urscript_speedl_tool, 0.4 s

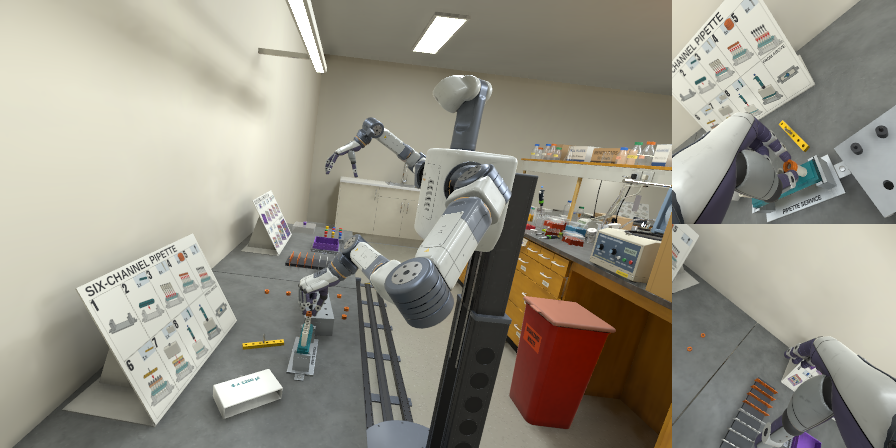R 36 103 1436, 0 100 0, -100 0 -2, 96, tips 15 -12 123, 21 106 124, 4 106 125, -13 107 122, -28 104 102. L -22 454 887, -4 100 -1, 100 4 6, 4, tips 15 -32 124, 16 -59 126, 6 -44 65, -10 -42 58, -22 -42 52. Base. Camera 565, 3 22 98, 99 -12 0

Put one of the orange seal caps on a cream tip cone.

speedl(in_tool([0.000, 0.000, 0.000, 0.00, 0.00, 0.00]), a=5) # right
rq_move(0) # right
set_thumb([0.000, 0.000, 0.000]) # right
set_index([0.000, 0.000, 0.000]) # right
set_middle([0.000, 0.000, 0.000]) # right
set_ring([0.000, 0.000, 0.000]) # right
set_little([0.000, 0.000, 0.000]) # right
speedl(in_tool([0.000, 0.000, -0.012, 0.00, 0.00, 0.00]), a=5) # left
rq_move(225) # left
set_thumb([-0.003, 0.029, 0.004]) # left
set_index([-0.003, -0.028, 0.005]) # left
set_middle([0.000, 0.000, 0.000]) # left
set_ring([0.000, 0.000, 0.000]) # left
set_little([0.000, 0.000, 0.000]) # left
set_base([0.000, 0.000, 0.000])
